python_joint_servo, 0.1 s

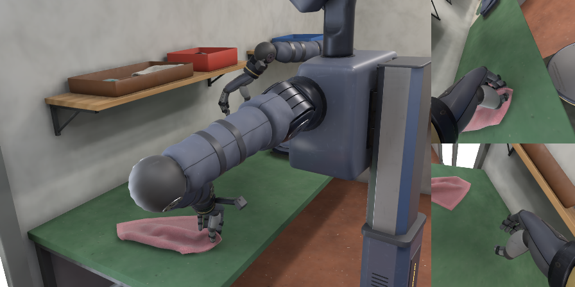R joints 100 57 -89 125 78 -64 38, 471 -139 293, 0 -1 -100, 82 57 0, 41, tips 15 19 124, 21 75 125, 4 75 125, -13 76 122, -28 77 109. L joints 39 82 -86 136 43 -28 -1, 297 213 36, 10 4 -99, -39 92 0, 2, tips 16 -40 123, 22 -58 125, 5 -57 125, -13 -60 123, -28 -59 110. Torso joints 729. Base. Camera -365 957 647, 62 -72 -32, -77 -63 -5
right.servo_j([1.754, 0.994, -1.560, 2.189, 1.360, -1.123, 0.665])
right.gripper.move(0.041)
right.move_thumb(0.015, 0.019, 0.124)
right.move_index(0.021, 0.075, 0.125)
right.move_middle(0.004, 0.075, 0.125)
right.move_ring(-0.013, 0.076, 0.122)
right.move_little(-0.028, 0.077, 0.109)
left.servo_j([0.685, 1.423, -1.500, 2.375, 0.749, -0.490, -0.021])
left.gripper.move(0.002)
left.move_thumb(0.016, -0.040, 0.123)
left.move_index(0.022, -0.058, 0.125)
left.move_middle(0.005, -0.057, 0.125)
left.move_ring(-0.013, -0.060, 0.123)
left.move_little(-0.028, -0.059, 0.110)
torso.move(0.729)
base.move(0.000, 0.000, 0.000)

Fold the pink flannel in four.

right.gripper.move(0.042)
right.move_thumb(0.015, 0.018, 0.124)
right.move_little(-0.028, 0.078, 0.109)
left.servo_j([0.684, 1.422, -1.500, 2.375, 0.748, -0.490, -0.020])
left.gripper.move(0.036)
left.move_thumb(0.015, -0.016, 0.125)
left.move_index(0.020, -0.076, 0.124)
left.move_middle(0.003, -0.074, 0.125)
left.move_ring(-0.012, -0.070, 0.122)
left.move_little(-0.028, -0.071, 0.110)
